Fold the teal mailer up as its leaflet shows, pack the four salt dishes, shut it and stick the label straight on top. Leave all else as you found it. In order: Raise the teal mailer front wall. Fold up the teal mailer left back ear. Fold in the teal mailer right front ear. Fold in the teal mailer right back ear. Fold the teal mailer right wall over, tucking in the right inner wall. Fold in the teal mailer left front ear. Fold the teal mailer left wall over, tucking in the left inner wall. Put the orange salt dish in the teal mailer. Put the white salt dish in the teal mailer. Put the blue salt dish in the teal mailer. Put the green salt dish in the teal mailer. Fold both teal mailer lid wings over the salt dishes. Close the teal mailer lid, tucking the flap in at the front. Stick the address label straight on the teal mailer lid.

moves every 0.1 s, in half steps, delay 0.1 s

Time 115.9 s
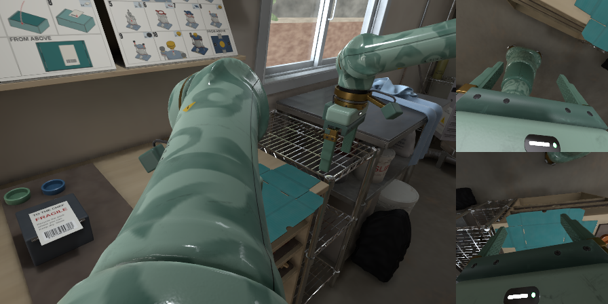C528 R563574392500600500434500424110e619490357 L498574314500600500566500575110e496515241

hold
Le491498501
Le477494501
Le470490501
L499498498
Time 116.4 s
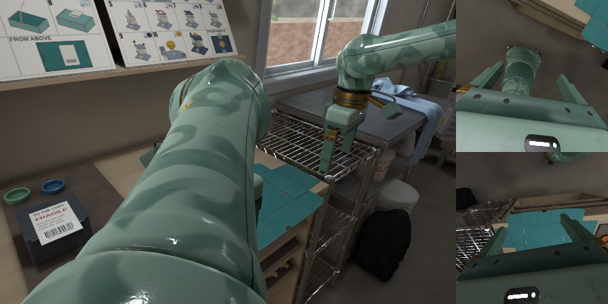C528 R563574392500600500434500425110e619490357 L498574314500600500566500575110e492514242

hold
hold
hold
B500499500
B501495499
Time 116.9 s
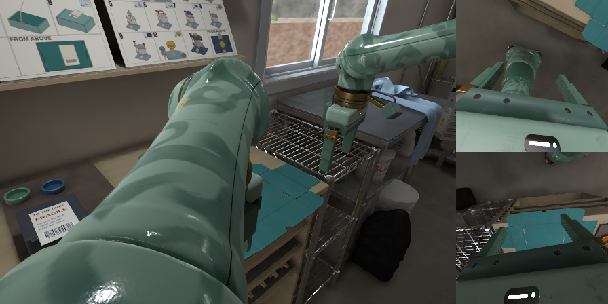C528 R563574392500600500434500424110e619490357 L498574314500600500566500575110e491513242

B502490498
B502486498
B503481498
B504476497
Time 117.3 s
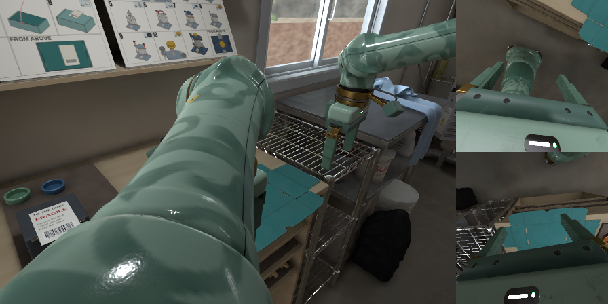C528 R566574396500600500434500425110e623490362 L501574318500600500566500575110e495513248

B505473496
B505469495
B506465494
B507461494
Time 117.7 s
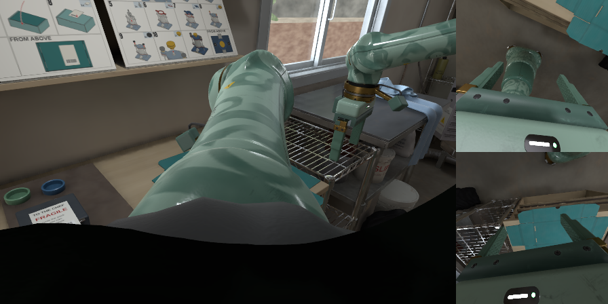C528 R575574407500600500433501426110e632490373 L508574330501600500567499574110e502513261

R503500501 B507459494
B507456494
B507454493
B508452493
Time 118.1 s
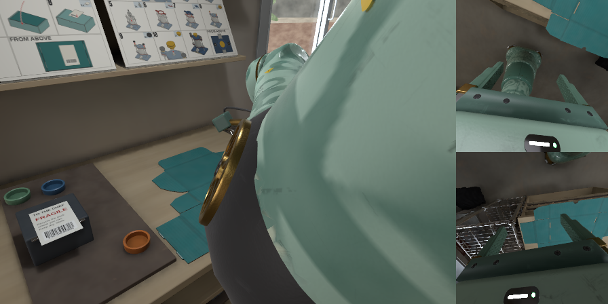C528 R588574423500600500432500427110e645490388 L520574348500600500569500573110e513513278

B508451493
B508450492
B508450492
B508451493
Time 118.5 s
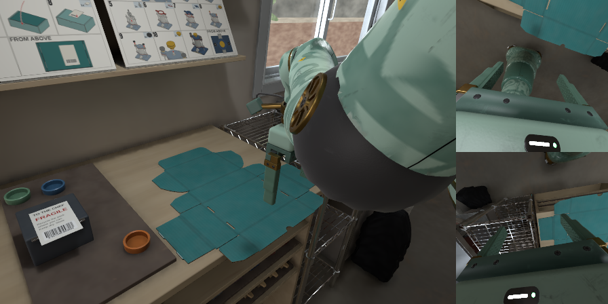C528 R604574441500600500430500429110e660490405 L534574368500600500570500571110e525513298

R499498498 B509450493
B508451493
B507454493
B507456493
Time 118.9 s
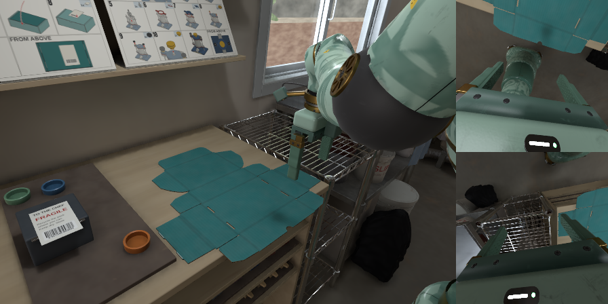C528 R620574459500600500428500430110e675490421 L549574387500600500572500570110e538513317

B507458493
B507461494
B507464495
B506468496
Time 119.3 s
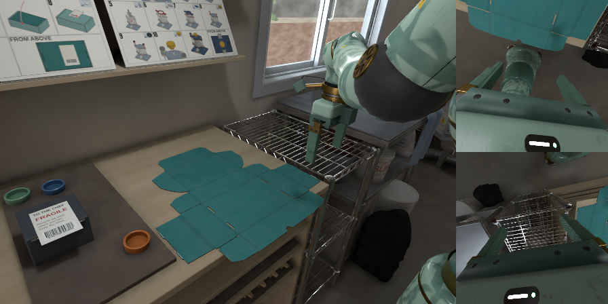C528 R634574473500600500427500432110e687490434 L561574403500600500573500568110e548513333

B505472496
B504476496
B503480497
B502484498
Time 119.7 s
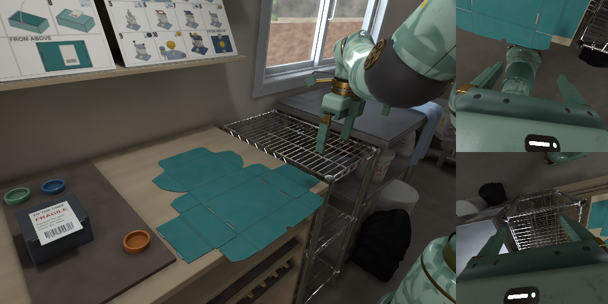C528 R643574483500600500426500433110e695490442 L569574413500600500574500567110e555513343

B502489498
B501494499
hold
hold
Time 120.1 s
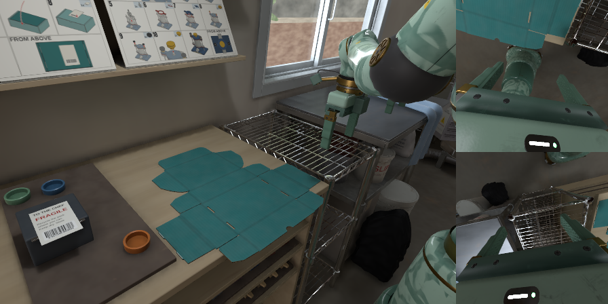C528 R646574486500600500426500433110e697490444 L572574417500600500574500567110e557513345

hold
hold
hold
L497500502
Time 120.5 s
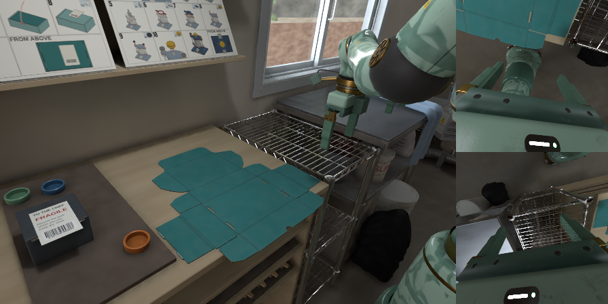C528 R646574486500600500426500433110e697490444 L572574416500600500574500567110e557513345

L478500503505498504500
L444502509513496513500e460494491
L404502519521494520500e428482486
L369496524527494525500e406472479
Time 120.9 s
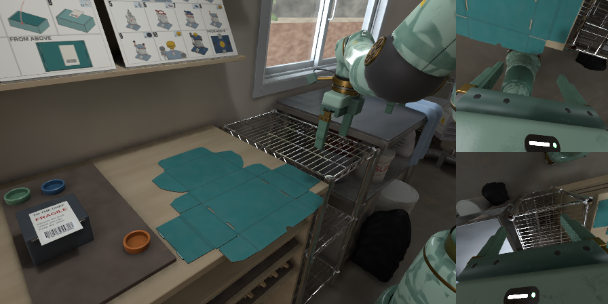C528 R646574486500600500426500433110e697490444 L564574418494600507573500568110e548512344

L343488522534496528500e392462470
L328476514536500528500e384448458
L327464502535504527500e387436451
L337458488533506523500e395430446
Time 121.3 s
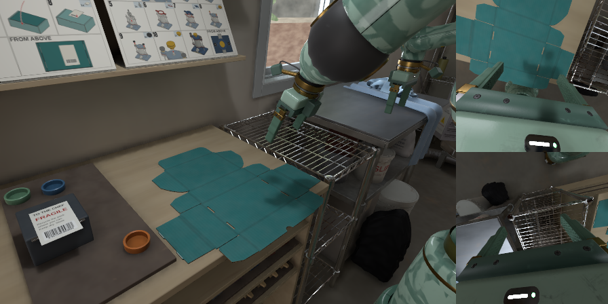C528 R646574486500600500426500433110e697490444 L534572423476593527571498570110e530504339

L359458478527506518500e414432445
L387462473520506511500e435442450
L418468476514506507500e456454460
L454480483508504504500e476472475
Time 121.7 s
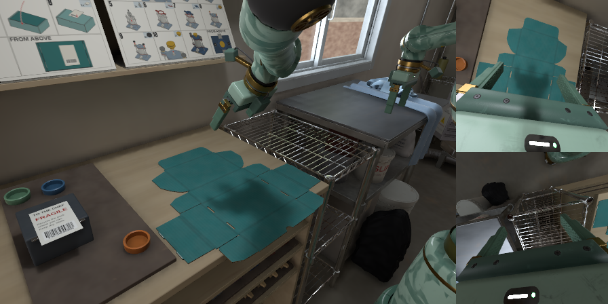C528 R646574486500600500426500433110e697490444 L500563418465581548575494566110e509488325

L483492492e492488491
hold
hold
hold
